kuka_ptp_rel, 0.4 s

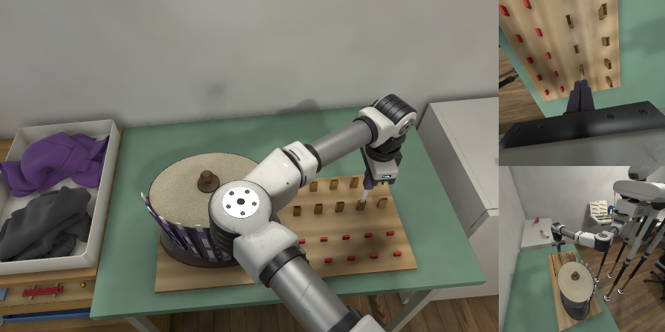R joints -41 93 94 103 88 85 29, 738 -85 131, 0 0 -100, 100 0 0, 1. Torso joints 685. Base. Camera 258 189 868, 61 0 -79, -7 -100 -6

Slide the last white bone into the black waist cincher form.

PTP_REL {A1 -1.02, A2 5.06, A3 -5.82, A4 -0.33, A5 -6.19, A6 4.56, A7 -0.94}
GRIP(0.0)
